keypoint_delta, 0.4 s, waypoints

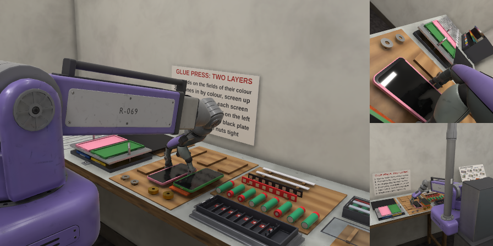R -9 415 970, 7 99 9, -73 -1 68, 75, tips 15 2 122, 24 93 122, 6 93 123, -8 31 78, -18 32 71. Base. Camera 1237, 1 27 96, 100 -2 0

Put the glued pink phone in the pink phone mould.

R500500500485500514515500486t500506500i500496501m500494500r500500499l501500500 B500500500
